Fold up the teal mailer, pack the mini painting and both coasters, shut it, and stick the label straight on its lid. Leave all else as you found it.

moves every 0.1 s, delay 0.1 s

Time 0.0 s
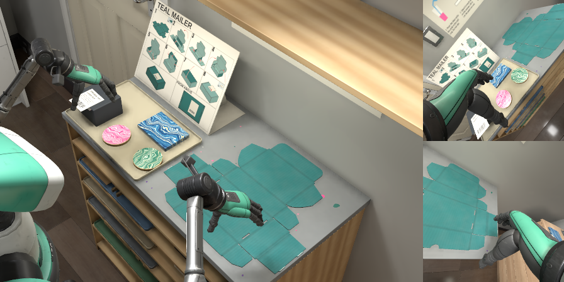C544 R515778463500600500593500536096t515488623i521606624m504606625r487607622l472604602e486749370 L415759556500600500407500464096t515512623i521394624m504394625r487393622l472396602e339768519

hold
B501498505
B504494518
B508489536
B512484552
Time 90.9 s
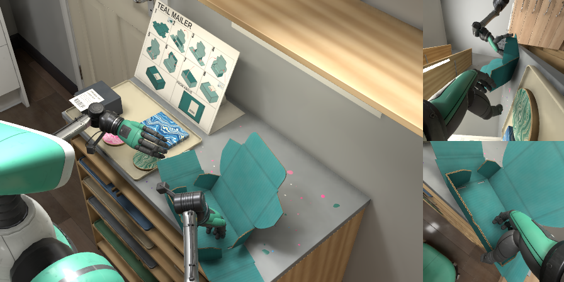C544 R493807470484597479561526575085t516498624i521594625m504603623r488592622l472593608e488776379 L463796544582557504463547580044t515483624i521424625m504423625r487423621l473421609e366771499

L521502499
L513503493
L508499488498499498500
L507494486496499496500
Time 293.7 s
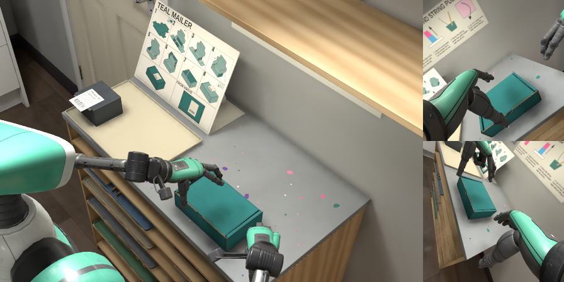C544 R527782439501599513508487599096t515488623i521606624m504607625r487607622l473602604e500747330 L495776485532595506419530450096t515512623i523396625m507394625r490460566l479461560e385765504

hold
B500500505
B500500517
B500500533
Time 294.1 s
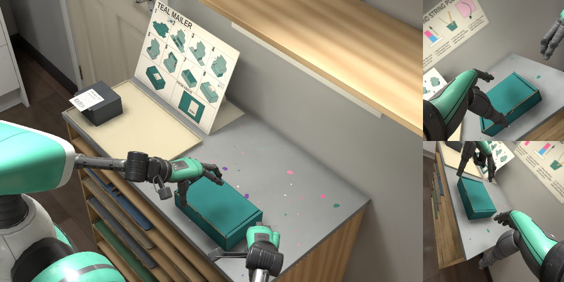C544 R526782440501599513507486599096t515487623i521606624m504607625r487607622l473602604e501747330 L494776486532595506419530450096t515512623i523396625m507394625r490460566l479461560e384765504

B500500548
B500500560
B500500569
B500500575
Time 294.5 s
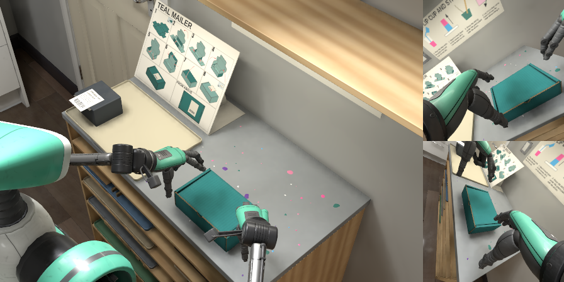C544 R520782458499599513492487599096t515488623i521606624m504607625r487607622l473602604e509747343 L481776499530595511427530439096t515512623i523396625m507394625r490460566l479461560e372765501

B500500576
B500500573
B500500566
B500500556
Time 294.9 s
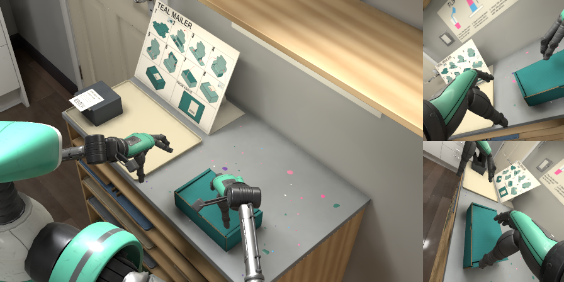C544 R505782482496599513472487595096t515488623i521606624m504607625r487607622l473602604e519747367 L459776513528595517442530425096t515512623i523396625m507394625r490460566l479461560e352765493

B500500542
B500500526
hold
hold
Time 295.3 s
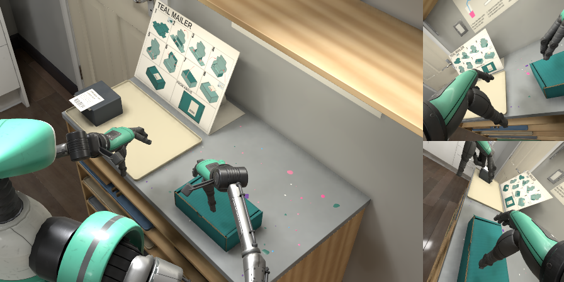C544 R496782492495599512462487592096t515488623i521606624m504607625r487607622l473602604e522747382 L447776519526595520450530419096t515512623i523396625m507394625r490460566l479461560e341765486

hold
hold
hold
Rt500504501i500491501m500495500r500496500l499496502 L483499517502502498500t500497501i500504501m500504500
Rt500509501i500486501m500489500r500490500l500491504 L467498534504505496500t500491502i500509501m500509500
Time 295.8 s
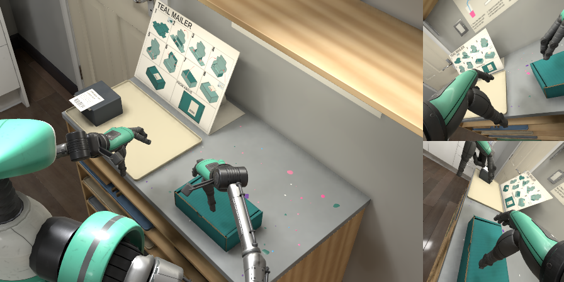C544 R496782492495599512462487592096t515488623i521606624m504607625r487607622l473602604e522747382 L447776519526595520450530419096t515512623i523396625m507394625r490460566l479461560e341765486

Rt500511501i500485501m500487500r500489500l500489505 L457498545504506495500t500489501i500511500m500512500
Rt500513500i500487500m500487500r500489500l500488503 L457497545504506494500t500488501m500512500
Rt500513500i500487500m500487500r500489500l499488501 L458498544504505495500t500490500i501502498m500512500e455475493
Rt500513500i500487500m500488500r500488500l500490500 L459498543505506495500t500490500i501504499m500512500
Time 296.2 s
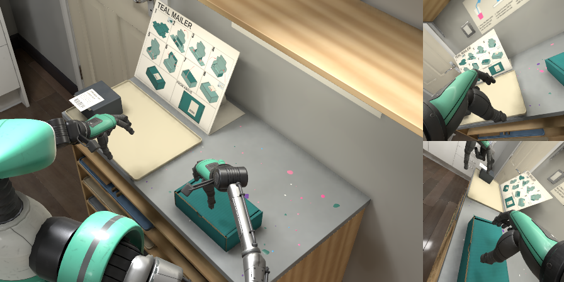C544 R496782492495599512462487592077t515499624i521589625m504593625r487595622l473588609e522747382 L433775534533592522446538425078t515501625i523409627m507406625r490460566l479461560e323759483

Rt500513500i500487500m500488500r500488500l500491499 L459497544505506495500t500490500i500510500m500512500
Rt500512500i500488500m500488500r500488500l500490500 L458498543504506494500t500491500i500511500m500512500
Rt500510500i500488500m500488500r500488500l500489500 L459497543504506494500t500491500i500511500m500512500
Rt500510500i500488500m500489500r500488500l500490500 L461498541504505495500t500491500i500512500m500505500
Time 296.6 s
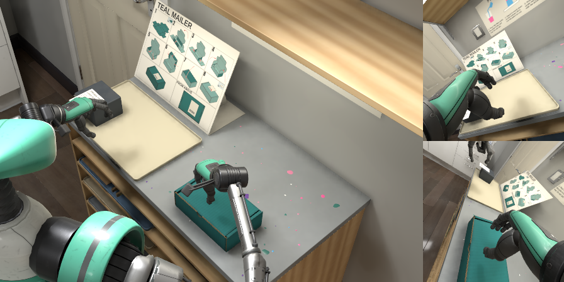C544 R497782492495599512462487592045t515515624i521573625m504578625r487580622l473575609e522747382 L417774552541588525442546432055t515489625i524417626m507421625r490460566l479461560e309748481

Rt500510500i500495500m500489500r500488500l500495500 L464497538504504496500t500491500i500505500m500505500
Rt500510500i500496500m500496500r500489500l500497500 L468498534504504496500t500497500i500506500m500502500e497492501
Rt500508500i500498500m500495500r500494500 L470498533504504496500t500496500e503511498
Rt500504500m500497500r500497500 L467500535503504496500t501493498i500506499m500504499r500500499l500500499e512526498
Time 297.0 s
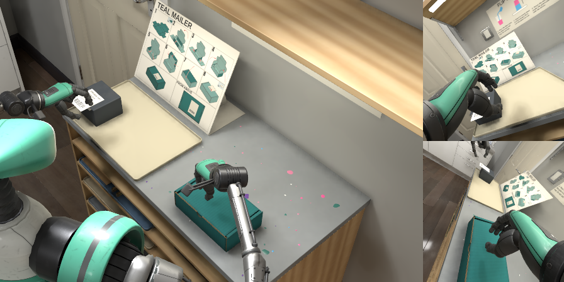C544 R497782492495599512462487592023t515527624i521564625m504565625r487566622l472565609e522747382 L402773568548584526441553439037t515480625i524426626m507428625r490460566l479461560e305740481

Rt500502499i500498499m500499500 L463500538504505495500t500498500i500501500m499500500e519529501
Rt501514496i500492498m500496499 L464508535506505493500m500499500
Rt500503499i500498500m500499500 L471520527508504492500m500498500
Rt501510497i500495499m500497499 L482538513509503490500r500500501
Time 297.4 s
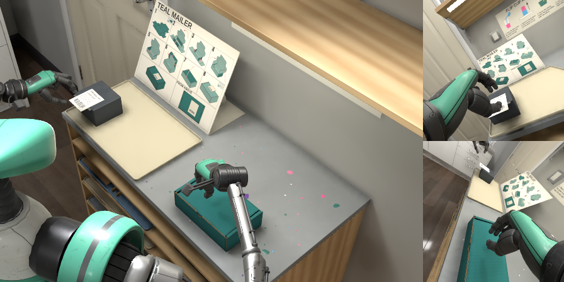C544 R496782492495599512462487592013t516533623i521560625m504563625r487563622l472565609e522747382 L388773582556578528442561446032t515477625i524430626m506430625r490460565l478461559e311751481

Rt499494502i500505501m500501501 L490549502510501489500
L496538497507500493500
L499516498
hold
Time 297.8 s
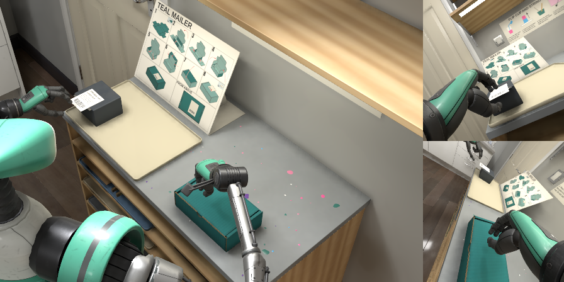C544 R497782492495599512462487592010t515535623i521560625m504562625r487563622l472565609e522747382 L383789586567566534449574455034t515478625i524429626m506429625r490460566l478461559e323764479

hold
hold
hold
L507502508
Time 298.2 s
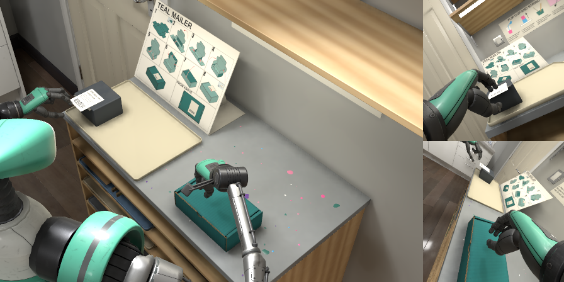C544 R497782492495599512462487592014t515533624i521562625m504562625r487563622l472565609e522747382 L383789585566566535449574456034t515478625i524429626m506429625r490460566l478461559e323764479

L514505514t500495500i500504500m500502501
L518505515i500505500m500504501
L515503512t500495499m500505500
L512501510501500500500t500495499i500503499m500502499
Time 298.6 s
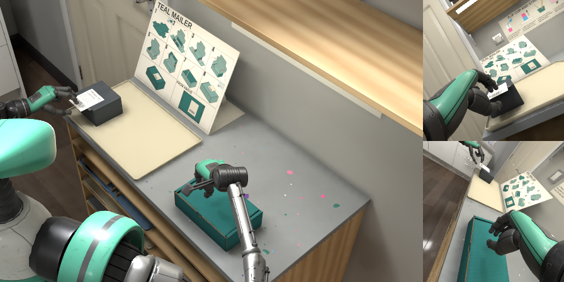C544 R497782492495599512462487592014t515533624i521562625m504562625r487563622l472565609e522747382 L388791591566566535449574456026t515474625i524433626m506431626r490460566l478461559e330763484

L509500508t500499500i500501500m500502500
L505500505500500500500m500501500
Lt500501500
L500500500
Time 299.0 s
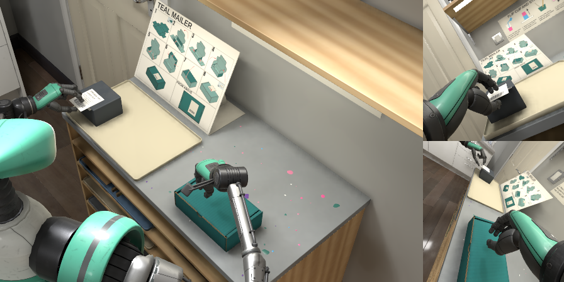C544 R497782492495599512462487592014t515533624i521562625m504562625r487563622l472565609e522747382 L391791593567566535449574457023t515472625i524435626m506434625r490460566l478461559e336761488

Lt500497500i500504500m500503500
Lt500495500i500506500m500505500
Li500506500m500505500
Lt500495500i500506500m500505500
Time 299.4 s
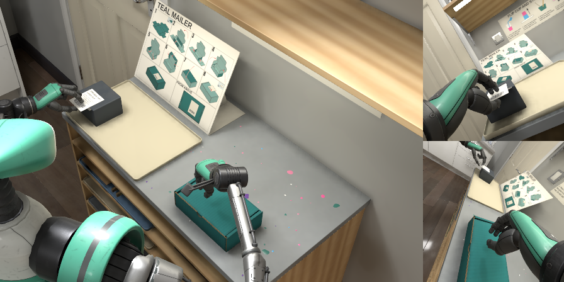C544 R497782492495599512462487592014t515533624i521562625m504562625r487563622l472565609e522747382 L391791593566566535449574457016t515469624i524439626m506437625r490460566l478461559e336761488

Lt500496500i500506500m500505500
Lt500496500i500507500m500505500
Lt500495500i500507500m500505500
Lt500495500m500505500
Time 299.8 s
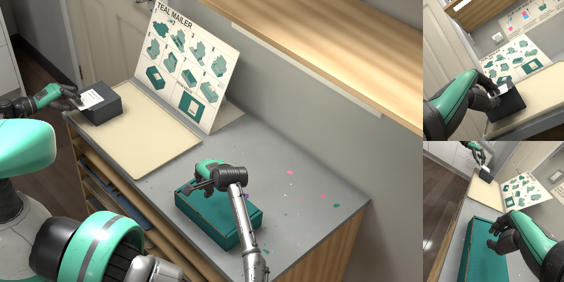C544 R497782492495599512462487592014t515533624i521562625m504562625r487563622l472565609e522747382 L391791593566566535449574457005t515464625i524446626m506443626r490460566l478461559e336761488

Lt500494500i499502499m500501500
Lt500496498i499505498m500503498
Lt500491497i498508498m500505497r500499498l500500499
Lt501487495i498511497m499508496r500500497l501500497
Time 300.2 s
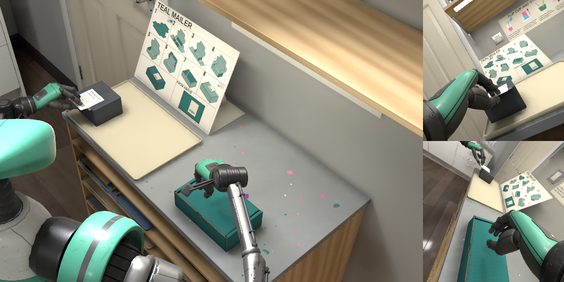C544 R496782492495599512462487592014t515533624i521562625m504562625r487563622l472565609e522747382 L391790593567566535449575457002t515462625i524447626m507444626r490460566l478461559e336761488

Lt501486495i497510496m499508496
Li497510496r500500497l501499497
Lr500500497l501499498
Lr500500497l501499498
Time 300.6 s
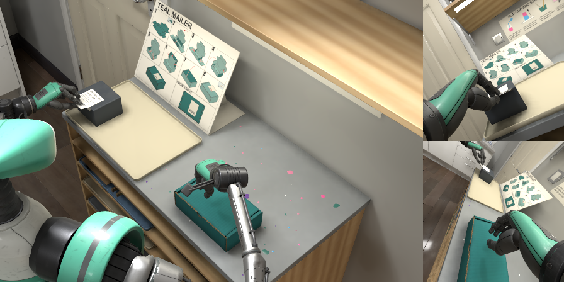C544 R497782492495599512462487592014t515533624i521562625m504562625r487563622l472565609e522747382 L391790593567565535450575457000t515461624i524450626m506447625r490460563l479460556e336761488

Lm500505498r500500497l500500498
Ll500500498
Lr500499497l500500498
L499502500
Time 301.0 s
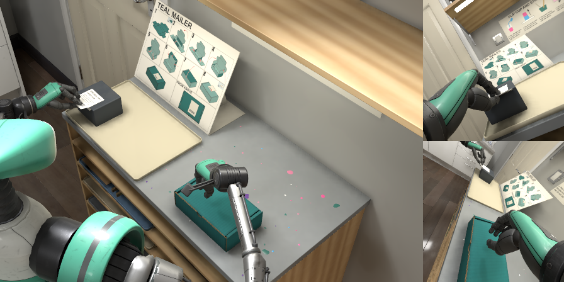C544 R497782492495599512462487592014t515533624i521562625m504562625r487563622l472565609e522747382 L391790594567565535450575457000t515461624i524450626m506447625r490460559l479460553e336761488

L498499499
L497495498t502486495r500499498l500499499
L495489496
L492482494499500501500e478498494
